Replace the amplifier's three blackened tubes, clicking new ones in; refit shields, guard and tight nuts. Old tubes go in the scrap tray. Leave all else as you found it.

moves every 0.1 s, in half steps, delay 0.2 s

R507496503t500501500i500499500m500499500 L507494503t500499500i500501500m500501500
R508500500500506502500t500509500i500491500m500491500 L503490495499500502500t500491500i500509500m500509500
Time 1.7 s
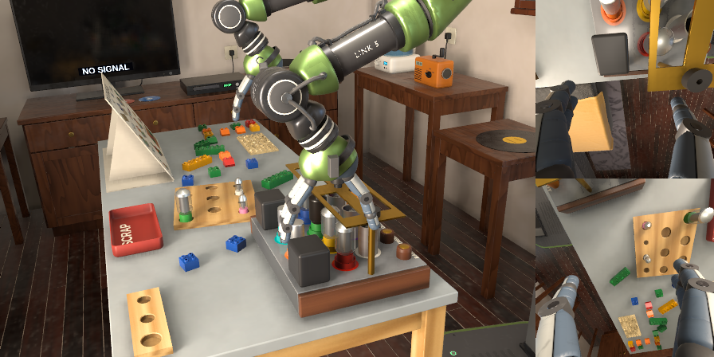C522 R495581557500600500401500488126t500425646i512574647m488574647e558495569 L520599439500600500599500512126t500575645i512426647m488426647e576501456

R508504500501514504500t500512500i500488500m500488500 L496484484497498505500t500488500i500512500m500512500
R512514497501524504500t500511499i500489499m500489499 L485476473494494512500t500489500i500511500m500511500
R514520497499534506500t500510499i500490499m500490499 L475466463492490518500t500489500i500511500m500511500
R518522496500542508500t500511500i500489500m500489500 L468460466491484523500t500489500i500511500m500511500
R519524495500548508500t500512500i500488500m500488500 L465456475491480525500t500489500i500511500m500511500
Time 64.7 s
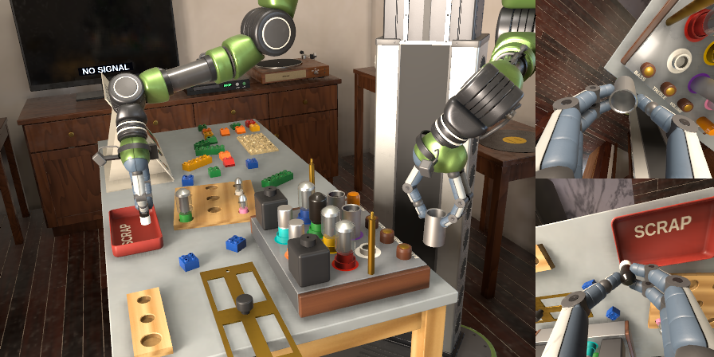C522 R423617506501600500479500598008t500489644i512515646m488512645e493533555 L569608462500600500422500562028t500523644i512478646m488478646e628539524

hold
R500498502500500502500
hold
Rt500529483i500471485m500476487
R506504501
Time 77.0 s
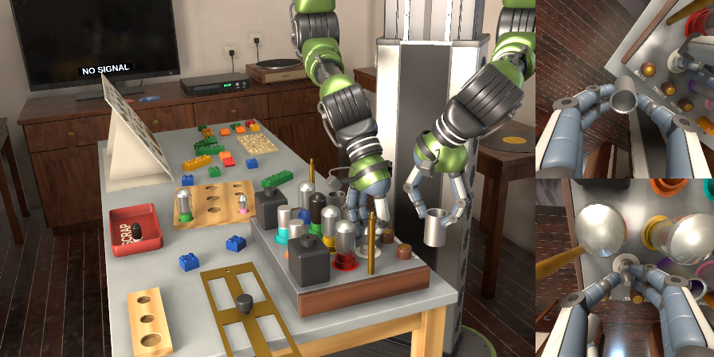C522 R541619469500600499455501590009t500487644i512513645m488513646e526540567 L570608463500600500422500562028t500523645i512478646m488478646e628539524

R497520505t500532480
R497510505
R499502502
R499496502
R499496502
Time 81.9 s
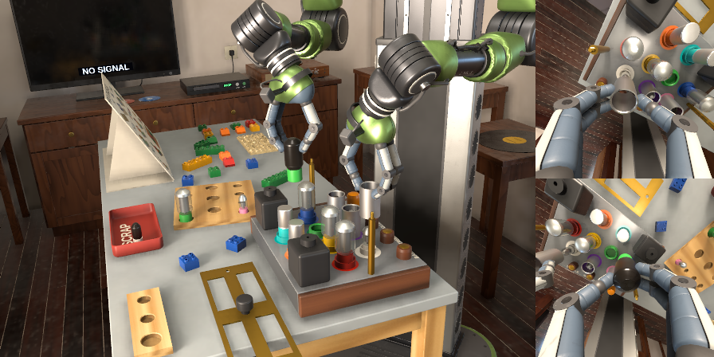C522 R503583498500600499418501557026t500479644i512522646m488522646e534539581 L541600470500600500431500572028t500523645i512479646m488479645e620540511

R363526565500514502500 L502548500t500468485i500527488m500526489
R361528563502512501500 Lt500467484i500528487m500527488
R361528565502512501500 Lt500472488i500524490m500523491
R361528565502512501500 Lt500477491i500520492m500519492
R363528565500514502500
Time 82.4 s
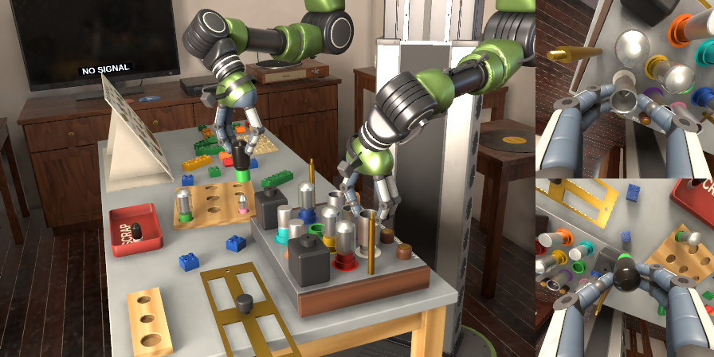C522 R476587510501600500423501564026t500479644i512522646m488522646e532540573 L541610470499600500434499575027t500523645i512479646m488479645e619540510

R363528565500514502500
R361528565500514502500
R361528565500512502500
R361528565500512502500
R363530563500512502500
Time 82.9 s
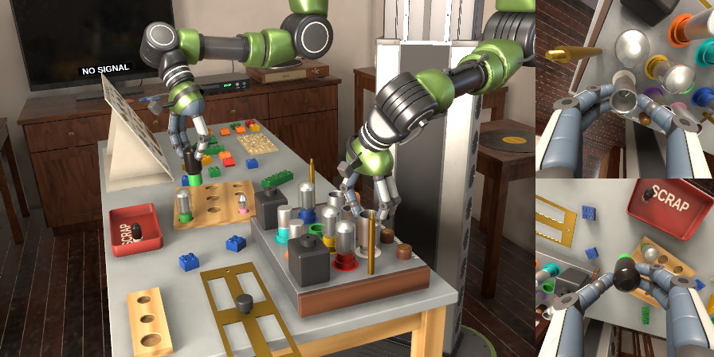C522 R448593523501600499430501571026t500479644i512522646m488522646e517539565 L541610470499600500434499575028t500523645i512479646m488479645e619540510

R365534564502514501500
R370542561502514501500
R376554560500514502500
R395564551500512502500 L502498501
R423570538500510502500
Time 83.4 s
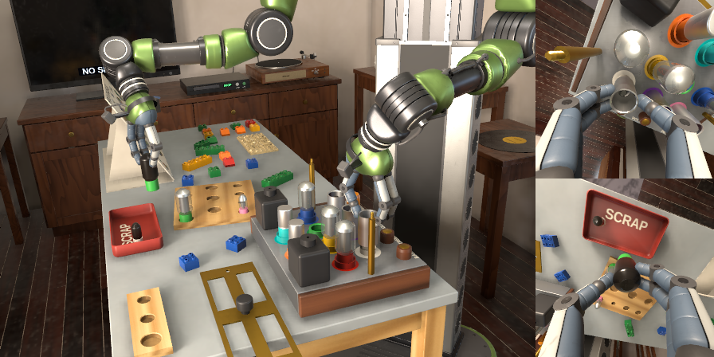C522 R421601535501600500436501577026t500479644i512522646m488522646e494534563 L541610470499600500434499575028t500523645i512479646m488479645e619540510

R454560523
R480538513500504502500
hold
hold
hold
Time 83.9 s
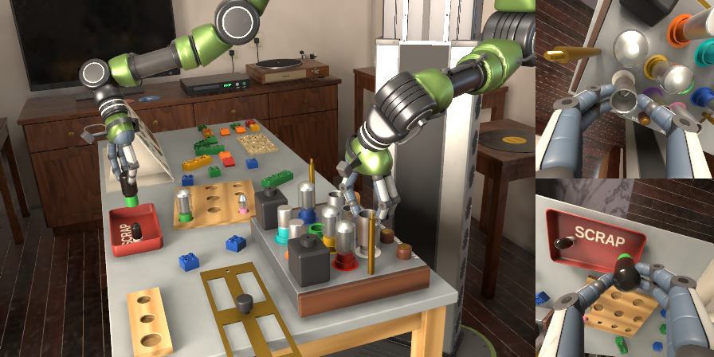C522 R410612540500600500440500580026t500479644i512522646m488522646e481528564 L540610470499600500434499575028t500523645i512479646m488479645e619540510

hold
hold
Rt500532483i500471487m500471487
R504496499 L502500500
hold
hold
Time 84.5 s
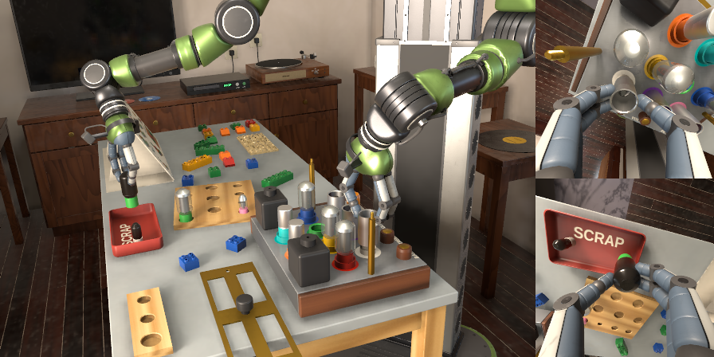C522 R410612540500600500440500580026t500479644i512522646m488522646e481528564 L541610470499600500434499575028t500523645i512479646m488479645e619540510

R504498499
hold
hold
R501514498 L502504500
R503532495 L504510499
R503542495 L504516499
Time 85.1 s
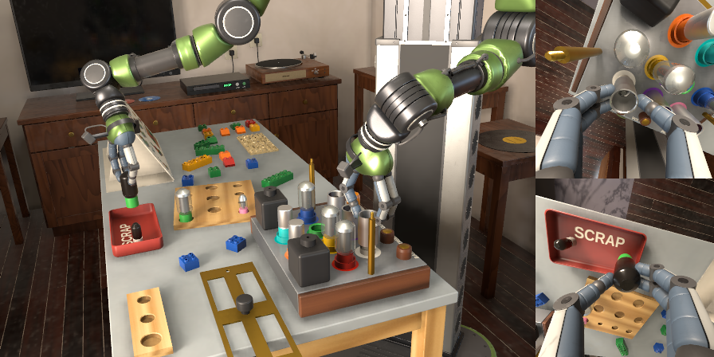C522 R411612539500600500440500580026t500479644i512522646m488522646e481528563 L541610470499600500434499575028t500523645i512479646m488479645e619540510

R501542498 L504520501
R502534500 L502522501
R502528501t500525489i500478491m500478491 L502524501
R504520501t500509497i500492498m500492498 L502524501
R502512501t500499500i500501500m500501500 L504524501500500498500t500473489i500523490m500521492
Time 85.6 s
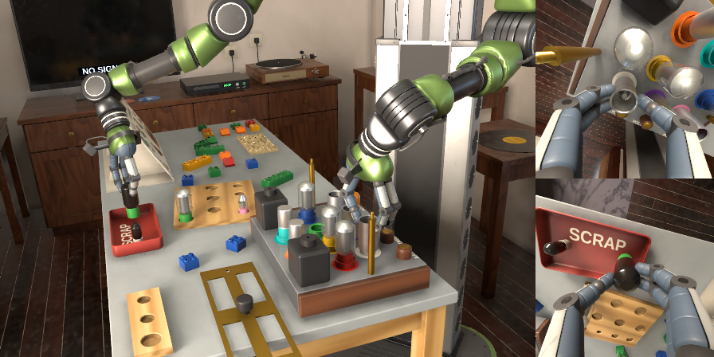C522 R411620539500600500440500580026t500479644i512522646m488522646e477526563 L541614469499600500434499575028t500523645i512479646m488479645e618540510

Rt500498500i500502500m500502500 L504520501t500470487i500526489m500524491
Rt500498500i500503500m500503500 L504514501t500467484i500528487m500526489
Rt500497500i500504500m500504500 Li500528488
Rt500494500i500505500m500505500
hold
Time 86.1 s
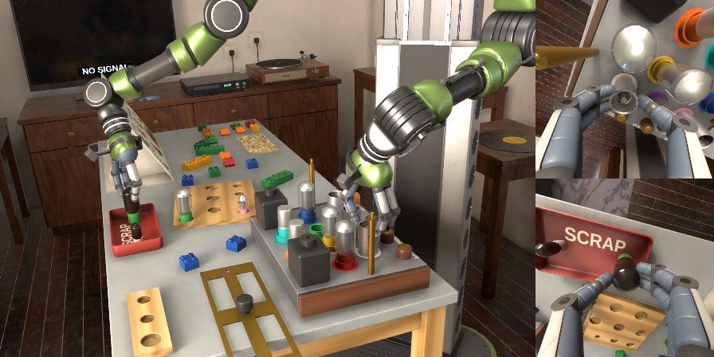C522 R411622539500600500440500580032t500476645i512525647m488525647e475525563 L541616470500600500434500575027t500523644i512479646m488479645e618540509

Rt500496501
R502484500 L504510499t500483494i500515495m500514496
R502462500 L502504500500498500500t500500501i500501500m500501500
R508440498 L502500500t500501500i500499500m500499500
R519426495 L502496501t500502500i500498500m500498500
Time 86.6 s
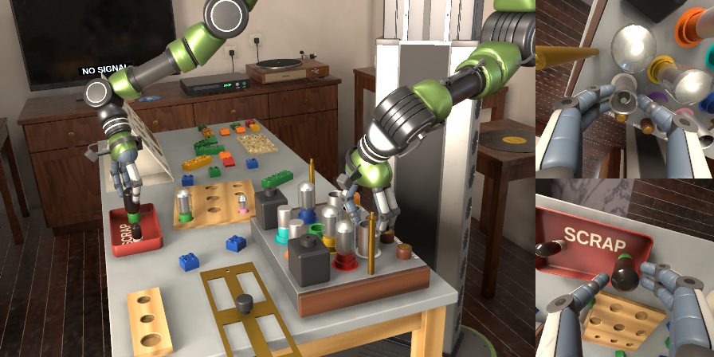C522 R411621539500600500440500580043t500469646i512530647m488530647e477526563 L541616470500600500434500575028t500523644i512479646m488478645e618540509

R547432491 L502484501500502500500t500503499i500497500m500497500
R585450484 L502468501i500497500m500497500
R621474480 L502450508500506500500t500502500i500497500
R642494475 L500438516500512500500i500496500
R640508474 L493438539500518502500t500502501m500498501
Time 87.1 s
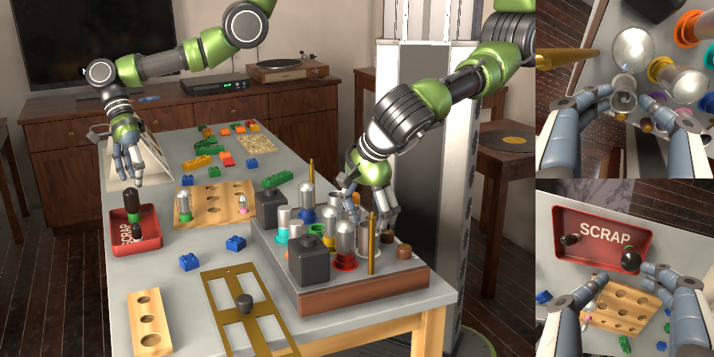C522 R418610537500600500440500580043t500469646i512530647m488530647e494534564 L540613469500600500434500575036t500528644i512475646m488474645e618540510

R622514476 L481450570500522502500m500498501
R589512484 L472472601500526500500t500502501m500498501
R552508492 L467494623500530500500i500499500
L465512631500530500500m500499500
R508502500 L465526633502530500500
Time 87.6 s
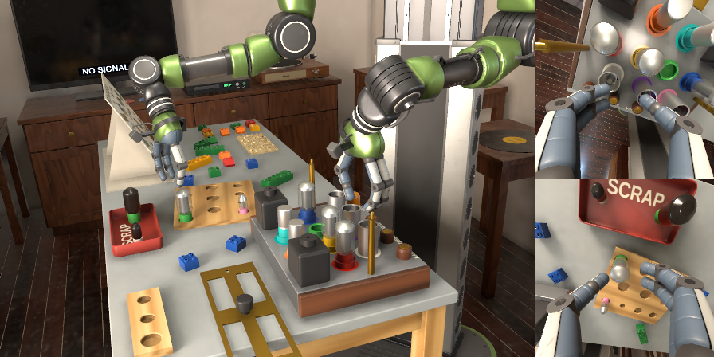C522 R442611533500600500440500580043t500469646i512530647m488530647e515539566 L537604481500600499444500583042t500530645i512471646m488472646e621540512

L469536616502528500500
L479540587502522501500
L488542554502516501500
L496542526
L498534511t500495500i500504501m500505500
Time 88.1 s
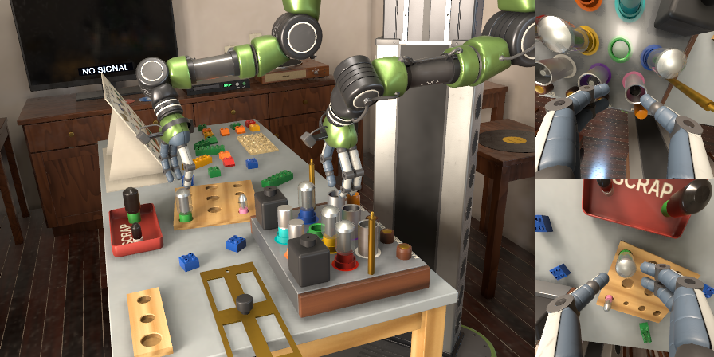C522 R443612532500600500440500580043t500469646i512530647m488530647e515539566 L531609503500600499461501592043t500531646i512471646m488471646e619540511

L501524504
L502514501t500494500i500504500m500505500
Lt500494500i500506500m500505500
Lt500499500i500506500m500505500
Li500505500m500499500
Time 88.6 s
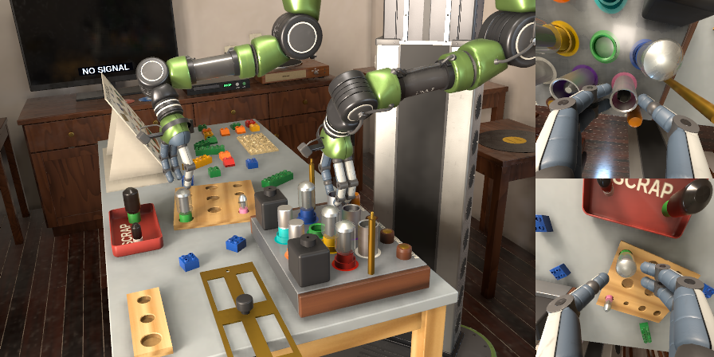C522 R443612532500600500440500580043t500469646i512530647m488530647e515539566 L530615506500600500464500593033t500525646i512475647m488475646e618540511

Lt500491497i500505498m500505498
Lt500476491i500515495m500516495
R502500501 L502498501t500471488i500519493m500520493
R504514501 L502488500t500474488m500520493
R506530501 L502476500t500472487i500523491m500523492
R506538501 L502464500t500469484i500526489m500526490
